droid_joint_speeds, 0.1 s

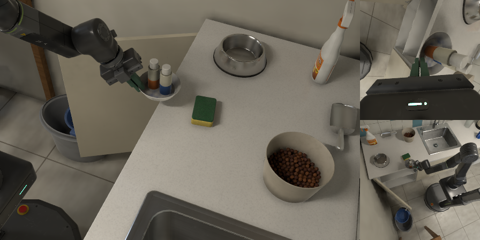R joints -65 29 108 -48 23 -15, 373 412 989, 45 26 -85, 73 44 52, 3. Torso joints 465. Camera 712 -329 1804, -17 62 -76, 94 34 7

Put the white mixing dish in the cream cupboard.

[-0.52, 0.05, -0.17, 0.26, 0.42, 0.30, 1.00, 0.000]
